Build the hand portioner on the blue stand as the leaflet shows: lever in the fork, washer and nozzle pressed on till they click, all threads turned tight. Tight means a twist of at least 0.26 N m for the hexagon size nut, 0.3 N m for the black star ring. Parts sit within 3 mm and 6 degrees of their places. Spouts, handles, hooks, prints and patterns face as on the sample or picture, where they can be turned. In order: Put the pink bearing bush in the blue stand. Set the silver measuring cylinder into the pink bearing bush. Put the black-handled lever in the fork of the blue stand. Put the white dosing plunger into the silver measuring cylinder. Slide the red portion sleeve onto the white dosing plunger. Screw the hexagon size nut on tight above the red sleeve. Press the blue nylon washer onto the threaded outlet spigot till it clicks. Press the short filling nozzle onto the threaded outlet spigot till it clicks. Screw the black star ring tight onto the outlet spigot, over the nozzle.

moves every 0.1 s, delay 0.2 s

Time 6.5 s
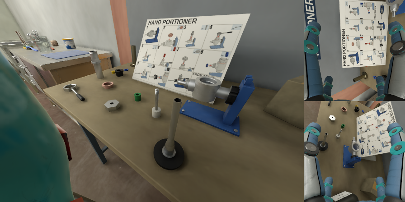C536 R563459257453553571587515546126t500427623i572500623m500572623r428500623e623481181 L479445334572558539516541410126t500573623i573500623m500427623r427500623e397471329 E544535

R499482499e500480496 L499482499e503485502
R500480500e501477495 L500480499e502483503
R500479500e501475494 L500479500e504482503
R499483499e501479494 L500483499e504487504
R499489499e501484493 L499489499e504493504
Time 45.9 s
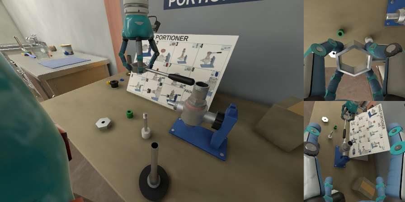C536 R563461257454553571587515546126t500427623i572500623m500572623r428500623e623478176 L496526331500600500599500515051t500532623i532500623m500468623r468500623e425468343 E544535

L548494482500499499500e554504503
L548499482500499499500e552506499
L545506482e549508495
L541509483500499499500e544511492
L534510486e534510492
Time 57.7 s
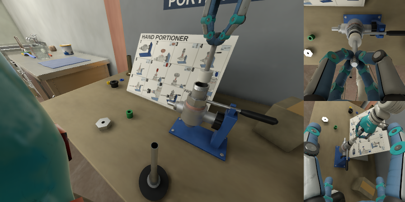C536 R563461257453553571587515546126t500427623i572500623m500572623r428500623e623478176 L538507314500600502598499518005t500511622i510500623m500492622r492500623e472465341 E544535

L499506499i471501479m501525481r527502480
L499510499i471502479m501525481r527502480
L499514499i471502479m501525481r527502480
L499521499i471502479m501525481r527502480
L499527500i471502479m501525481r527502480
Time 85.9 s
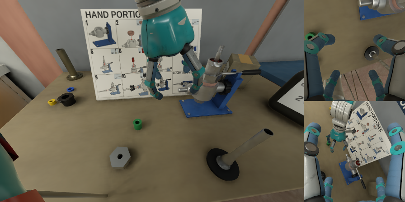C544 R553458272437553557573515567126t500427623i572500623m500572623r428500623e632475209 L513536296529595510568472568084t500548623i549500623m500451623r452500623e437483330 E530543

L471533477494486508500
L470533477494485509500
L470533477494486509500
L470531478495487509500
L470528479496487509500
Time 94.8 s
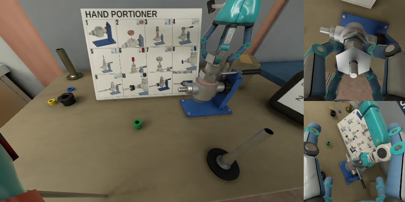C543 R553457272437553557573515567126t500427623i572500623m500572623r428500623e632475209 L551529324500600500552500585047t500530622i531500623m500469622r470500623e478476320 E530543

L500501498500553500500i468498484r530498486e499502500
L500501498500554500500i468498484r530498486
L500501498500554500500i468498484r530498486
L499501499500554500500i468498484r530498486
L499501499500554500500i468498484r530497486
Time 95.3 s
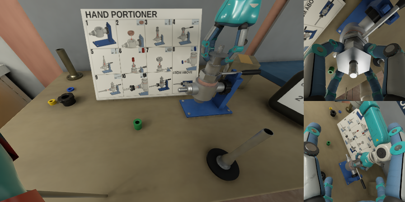C544 R553458272437553557573515567126t500427623i572500623m500572623r428500623e632475209 L551529324501600501600499501047t500530622i531500623m500469622r470500623e478476320 E530543

L499501499500554500500t500478490i468497484r530497486
L499501499500554500500i468497484r530497486
L499501499500554500500i468497484r530497486
L499501499500553500500i468497484r530497486
L499501499500554500500i468497484r530497486
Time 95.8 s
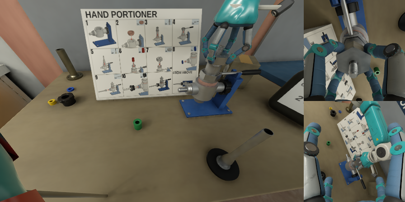C544 R553458272437553557573515567126t500427623i572500623m500572623r428500623e632475209 L551529324502600500545500411047t500530622i531500623m500469622r470500623e477474321 E530543

L499501499500554500500i468497484r530497486
L499501499500554500500i468497484r530497486
L499501499500554500500i468497484r530497486
L499501499500554501500i468497484m499532485r530497486
L499501499500553501500i468497484m499532485r530497486e500503499
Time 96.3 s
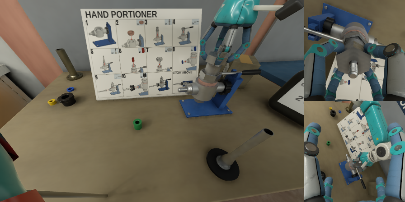C544 R553458272437553557573515567126t500427623i572500623m500572623r428500623e632475209 L550529324502600500458501409047t500530622i531500623m500469622r470500623e477474321 E530543

L499501499500547500500i468497484m499532485r530497486
L499501499500539500500i468497484m499532485r530497486
L499501499500523500500i468497484m499532485r530497486
Li468497484r530497486
Li468497484r530497486
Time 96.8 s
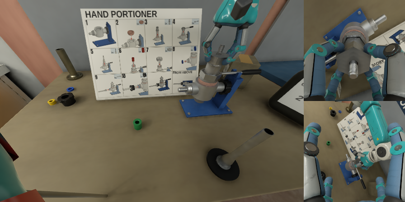C544 R553458272437553557573515567126t500427623i572500623m500572623r428500623e632475209 L550529324501600500403501477047t500530622i531500623m500469622r470500623e477474320 E530543

Li468497484r530497486
Lt500483494i475498490m499525490r524498491
L500500499t500494498i491499498m500509498r508499498
L501498499t500501500i501500500m500499500r499500500
Lt500502500i502500500m500498500r498500500
L500499499501499500500t500503500i503500500m500497500r497500500
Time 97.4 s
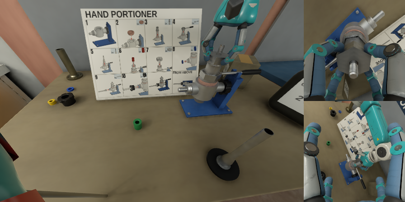C544 R553457272437553557573515567126t500427623i572500623m500572623r428500623e632475209 L551529324501600500401501483049t500531622i531500623m500469623r470500623e478473320 E530543

L500499499501498500500t500503500i503500500m500496500r497500500
L500498500500495500500t500511500i510500500m500490500r489500500
L499498500500482500500t500509500i509500500r490500500
L499498499500467500500i507500500r492500500
L499499499500455500500
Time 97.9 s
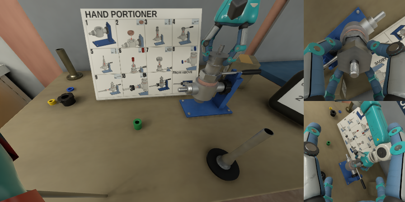C544 R553458272437553557573515567126t500427623i572500623m500572623r428500623e632475209 L551529324501600500403501476063t500538623i538500623m500462623r463500623e478473320 E530543

L499499499500447500500
L499499499500445500500
L499499499500444500500
L499498499500444500500
L499498499500444500500
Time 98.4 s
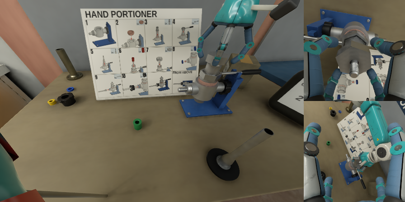C544 R553458272437553557573515567126t500427623i572500623m500572623r428500623e632475209 L550529324501600500461500408072t500543623i542500623m500457623r457500623e478473320 E530543

L499499498500444500500e499505500
L499499498500444500500
L500499498500444500500
L500498499500444500500
L500498499500444500500
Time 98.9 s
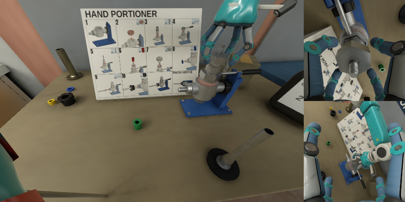C544 R553457272437553557573515567126t500427623i572500623m500572623r428500623e632475209 L550529324500600500562500421072t500543623i543500623m500457623r457500623e478475320 E530543

L500499499501444500500
L500499499501444500500
L500498498500444500500
L500498499500444500500
L500499499500444500500
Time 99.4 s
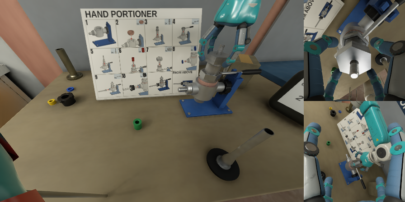C544 R553457272437553557573515567126t500427623i572500623m500572623r428500623e632475209 L551529324500600500599500516072t500543623i543500623m500457623r457500623e478475320 E530543

L500499499500444500500e500506499
L499498499500444500500
L499499500500444500500
L500499500500444500500
L500499499500444500500
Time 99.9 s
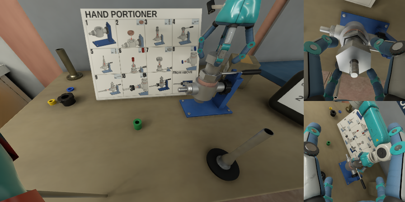C544 R553458272437553557573515567126t500427623i572500623m500572623r428500623e632475209 L551529324501600500523500597072t500543623i543500623m500457623r457500623e478477320 E530543

L500498499501444500500
L499498500501444500500
L499498500500445500500
L499499500499451500500
L500499499500460500500
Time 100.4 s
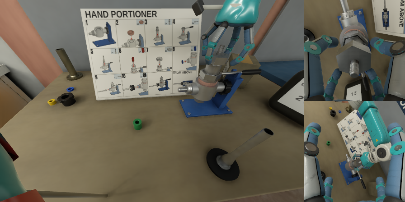C544 R553458272437553557573515567126t500427623i572500623m500572623r428500623e632475209 L551529324501600500433500575072t500543623i543500623m500457623r457500623e478478320 E530543

L500499499500477500500
hold
L499498499500499500500
hold
hold
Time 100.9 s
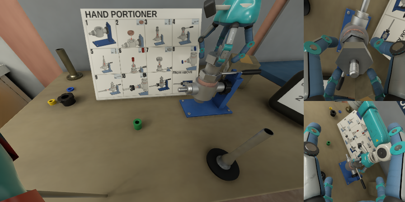C544 R553458272437553557573515567126t500427623i572500623m500572623r428500623e632475209 L551529324501600500406501535072t500543623i543500623m500457623r457500623e478479319 E530543

Lt500496500i496500500m500504500r504500500
Lt500495500i495500500m500505500r505500500
L499499499
Lt500496500i495500500m500505500r505500500
Lt500496500i495500500m500504500r505500500
L500499499500501500500t500496500i495500500m500505500r505500500
Lt500496500i495500500m500504500r505500500
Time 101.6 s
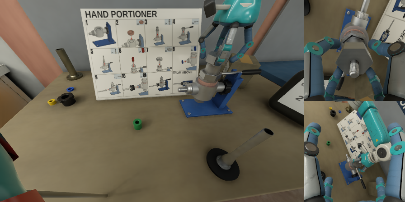C544 R553458272437553557573515567126t500427623i572500623m500572623r428500623e632475209 L551529324501600500406501535063t500538623i538500623m500462623r462500623e478479320 E530543

Lt500496500i495500500m500504500r505500500
Lt500496500i495500500m500504500r505500500
L499498499500503500500t500501500i500500499m500504500r505500500
L499498499500515500500i501500500m500504501r500500499
L500499499500529500500t500498500i495500499m500503500r505500499
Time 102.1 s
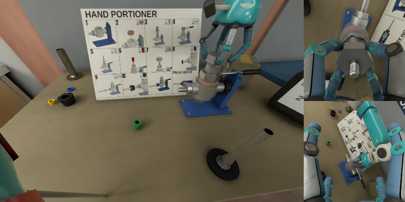C544 R553458272437553557573515567126t500427623i572500623m500572623r428500623e632475209 L551529324501600500407501536052t500533623i533500623m500468623r468500623e478479319 E530543

L500499499500541500500t500491498i486500497m500510497r512500496
L499498499500549500500t500486496i479500493m500518493r520500493
L499498499500552500500t500485495i477500492m500519492r521500492
L499498499500552500500m500519493r521500492
L499498499500553499500
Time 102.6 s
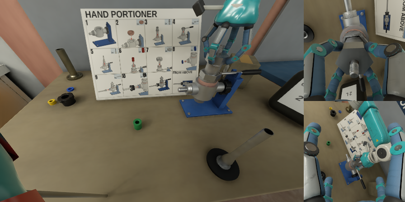C544 R553458272437553557573515567126t500427623i572500623m500572623r428500623e632475209 L551529324500600500443501582048t500531623i532500623m500470623r469500623e478478320 E530543

L499498499500553499500
L499498499500553500500
L500498499500553500500e501501499
L500498499500552500500
L499498499500552499500
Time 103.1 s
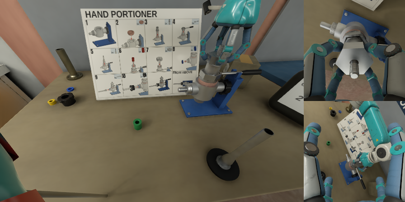C544 R553458272437553557573515567126t500427623i572500623m500572623r428500623e632475209 L551530324500600500539500592047t500531623i532500623m500470623r470500623e478476320 E530543

L499498499500553499500
L499498499500553500500
L499498499500553500500
L500498499500553500500
L500498499500552500500
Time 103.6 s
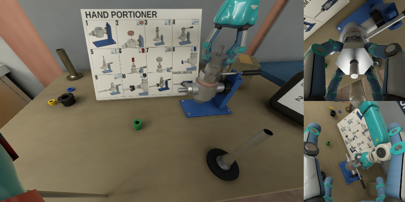C544 R553458272437553557573515567126t500427623i572500623m500572623r428500623e632475209 L550530324501600500598500518047t500531623i532500623m500470623r470500623e478476320 E530543

L500498499500552500500
L499498499500553500500
L499498499500553500500
L500498499500552500500
L500498499500553500500
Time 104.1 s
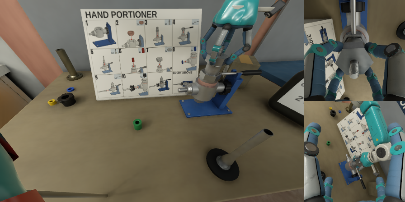C544 R553458272437553557573515567126t500427623i572500623m500572623r428500623e632475209 L550530324501600500568500427047t500531623i532500623m500470623r470500623e478475320 E530543

L500498499500553500500
L500498499500553500500e500502500
L500498499500552500500
L500498499500553500500
L500498499500553500500
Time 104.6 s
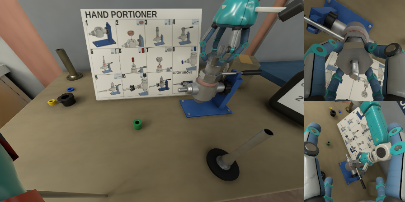C544 R553458272437553557573515567126t500427623i572500623m500572623r428500623e632475209 L551530324501600500475500403047t500531623i532500623m500470623r470500623e478474320 E530543

L500498499500552500500
L500498498500546500500
L499498498501537500500
L499498499501522500500i478499492m500518494r521499493
Li478499492r521499492
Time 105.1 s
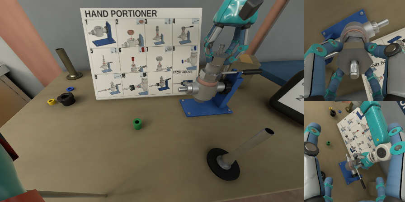C544 R553457272437553557573515567126t500427623i572500623m500572623r428500623e632475209 L551529324501600499406501465047t500531623i532500623m500470623r470500623e478473320 E530543

Li478499492r521499492
L499498499500500500500i478499492r521499492
Li478499492r521499492
Lt500490497i483499495m500514496r516499495
Lt500497499i494500499m500505499r506500499
Lt500501500i501500500m500499500r499500500
L499498499500499500500t500502500i502500500m500498500r498500500
Lt500503500i503500500m500497500r497500500
L500498499500498500500t500504500i504500500m500496500r496500500
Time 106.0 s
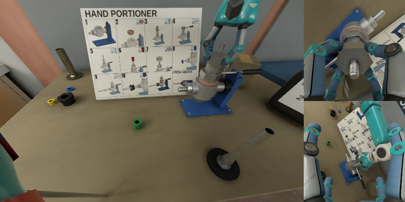C544 R553457272437553557573515567126t500427623i572500623m500572623r428500623e632475209 L551529324501600500401501484050t500532623i533500623m500469623r469500623e478473320 E530543

L500498499500494500500t500510500i509500500m500489500r490500500
L499499499500482500500t500508500m500491500
L499499499500467500500
L499499499500455500500
L499498499500448500500
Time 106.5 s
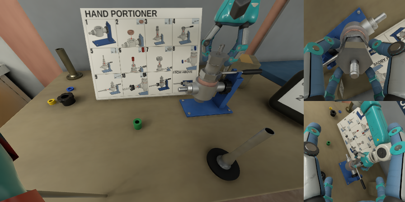C544 R553457272437553557573515567126t500427623i572500623m500572623r428500623e632475209 L551529324501600500405501470067t500541623i540500624m500460623r461500623e478473320 E530543

L499498499500444500500m500499500
L499499499500444500500
L499499499500444500500e499505500
L499499499500444500500
L499499498500444500500
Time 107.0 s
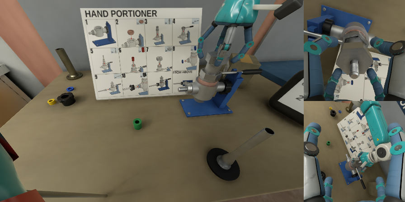C544 R553457272437553557573515567126t500427623i572500623m500572623r428500623e632475209 L551529324501600500471500404071t500542623i543500623m500458623r458500623e478473320 E530543

L499498498500444500500
L499498499500444500500
L500499499500444500500
L500499499500444500500
L500498499500444500500
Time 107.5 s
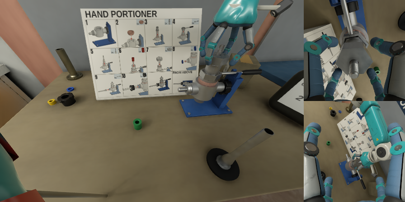C544 R553457272437553557573515567126t500427623i572500623m500572623r428500623e632475209 L550530324501600500570499428072t500542623i543500623m500458623r458500623e477475320 E530543

L500498499500444500500
L500499498500444500500
L500499498500444500500
L500498499500443500500e501505499
L500498499500443500500
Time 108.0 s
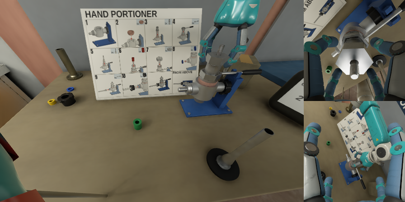C544 R553457272437553557573515567126t500427623i572500623m500572623r428500623e632475209 L551530324501600500596499526072t500542623i543500623m500458623r458500623e478475320 E530543

L500499499500444501500
L500499500500444501500
L500498500500444500500
L499498499500444500500
L499499500500444500500
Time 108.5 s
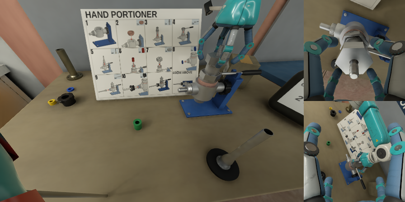C544 R553458272437553557573515567126t500427623i572500623m500572623r428500623e632475209 L551530324500600500523500597072t500542623i543500623m500458623r458500623e478477320 E530543

L500499500501444500500
L500498499501445500500
L499498499500451500500
L499499499500460500500
L499499499500477500500
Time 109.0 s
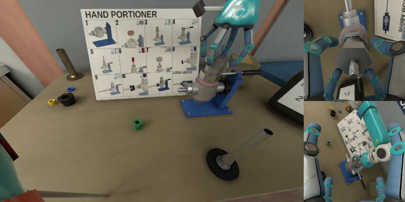C544 R553458272437553557573515567126t500427623i572500623m500572623r428500623e632475209 L551530324501600500426500567072t500542623i543500623m500458623r458500623e478478319 E530543

hold
hold
Lt500496500i496500500m500504500r504500500
Lt500495500i495500500m500505500r505500500
Li495500500r505500500
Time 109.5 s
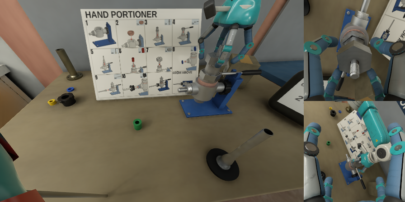C544 R553458272437553557573515567126t500427623i572500623m500572623r428500623e632475209 L551530324500600500406500535071t500542623i543500623m500458623r458500623e478479319 E530543

Lt500495500i495500500m500505500r505500500
Lt500495500i495500500m500505500r505500500
Li494500500m500505500r505500500
Lt500496500i494500500m500505500r505500500
Lt500496500i494500500m500505500r505500500
